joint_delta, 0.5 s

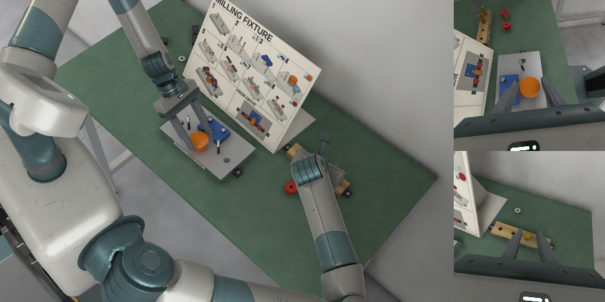R joints 58 43 -68 114 -142 70 49, 693 -168 930, 62 21 -76, 32 -95 0, 40. L joints -64 145 24 128 -147 6 48, 476 130 912, 9 -56 -82, -99 -17 0, 64. Torso joints 748. Camera 3 -549 2124, 35 41 -84, 78 -63 2

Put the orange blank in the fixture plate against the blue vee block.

L503506496492504490500481
